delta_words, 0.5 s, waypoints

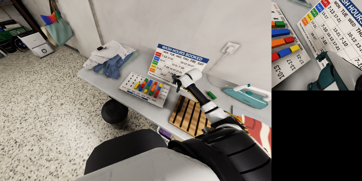R 346 600 470, 0 99 -15, 7 15 99, 84, tips 15 -3 124, 24 96 125, 7 96 126, -10 40 66, -22 39 59. Base. Head -17 52. Camera 1419, 1 81 58, 100 -1 0

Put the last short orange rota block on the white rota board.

R right 0 open 1t500500500i500501500m500501500r500500500l500500500 B500500329 E500499
